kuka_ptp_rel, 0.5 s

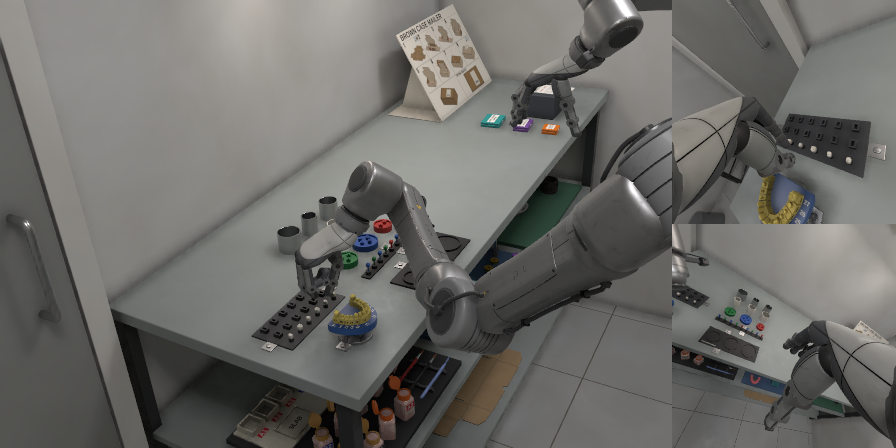R joints 57 77 -45 129 -119 80 -115, 515 -249 308, 0 0 -100, 100 0 0, 104, tips 9 -10 133, 25 112 135, 7 113 135, -11 113 131. L joints 39 7 -28 70 -13 -101 89, 714 188 78, 0 1 -100, -50 -87 -1, 2, tips 16 -37 134, 17 -63 135, 7 -47 79, -11 -44 70. Torso joints 861. Base. Camera -137 938 843, 64 -60 -48, -72 -69 -8

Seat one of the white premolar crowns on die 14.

R: PTP_REL {A1 -0.01, A2 0.05, A3 0.02, A4 -0.01, A5 0.04, A6 -0.04, A7 -0.03}
L: PTP_REL {A1 -2.14, A2 6.18, A3 -2.71, A4 2.77, A5 7.00, A6 12.99, A7 -13.67}
L: GRIP(5.0)
